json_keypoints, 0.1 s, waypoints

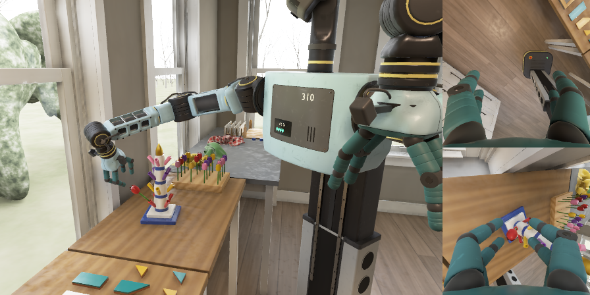R 415 -556 206, -40 -38 -84, -69 -48 55, 40, tips 19 -28 131, 19 28 131, -19 28 131, -19 -29 131. L 297 331 449, 0 0 -100, 0 -100 0, 112, tips 19 66 131, 19 -66 131, -19 -66 131, -19 66 131. Base. Camera 670 518 604, -52 -81 -26, -85 53 1
{"right": {"points": [462.9, -510.1, 306.4, 435.7, -541.1, 189.7, 394.1, -569.9, 222.6], "thumb": [18.6, -28.3, 131.2], "index": [18.6, 28.3, 130.8], "middle": [-18.6, 28.5, 131.0], "ring": [-18.6, -28.8, 131.0]}, "left": {"points": [297.5, 331.3, 569.1, 297.2, 265.6, 449.0, 297.2, 397.3, 449.2], "thumb": [18.6, 66.1, 131.0], "index": [18.6, -66.1, 131.0], "middle": [-18.6, -66.1, 131.0], "ring": [-18.6, 66.1, 131.0]}, "base": [0.0, 0.0, 0.000]}

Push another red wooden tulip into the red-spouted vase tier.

{"right": {"points": [457.3, -518.3, 323.0, 435.9, -550.2, 205.3, 389.1, -573.9, 235.9], "thumb": [18.2, -28.0, 130.6], "index": [18.6, 28.5, 130.9], "middle": [-18.6, 28.4, 131.0], "ring": [-18.6, -28.5, 131.0]}, "left": {"points": [297.3, 330.6, 569.3, 297.2, 264.9, 449.3, 297.2, 396.6, 449.4]}}
